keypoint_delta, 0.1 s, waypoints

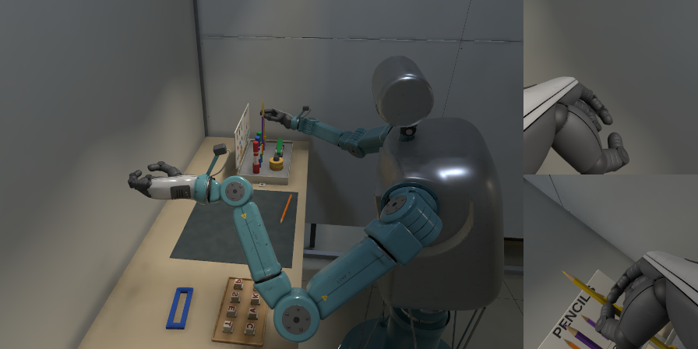R -5 609 1554, -82 -18 -54, -54 -5 84, 0, tips 18 37 106, 19 54 107, 6 45 64. L -269 418 747, -73 -6 68, 68 -2 73, 7, tips 18 -31 106, 18 -63 108, 6 -44 74. Base. Camera 776, 0 50 87, 100 1 0

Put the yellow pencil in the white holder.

R501525500499503500499504500t500502498i501498499m500499500 L500501501502500502496500495t500500501i500500500m500500500 B500500500
